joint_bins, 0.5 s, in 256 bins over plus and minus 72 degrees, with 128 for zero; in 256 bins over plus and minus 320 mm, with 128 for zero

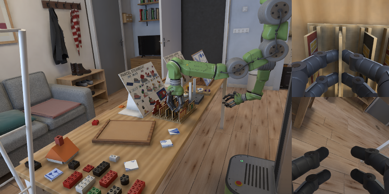R joints 80 -36 47 25 112 -66 -70, 322 -363 636, 88 -22 -42, 5 -84 55, 29, tips 18 -23 147, 18 22 147, -18 22 147, -18 -22 147. L joints 15 -5 53 51 43 -124 -158, 508 316 819, 0 0 -100, 99 -11 0, 0, tips 19 6 146, 18 -8 146, -18 -7 146, -18 7 146. Torso joints 720. Base. Camera 130 1302 1278, 47 -81 -34, -87 -48 -7

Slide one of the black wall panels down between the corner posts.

128 128 128 128 128 128 128 60 128 128 128 128 128 128 128 128 128 128 128 128 128 124 146 126 140 109 142 0 128 128 128 128 128 128 128 128 128 128 128 128 128 128 128 128
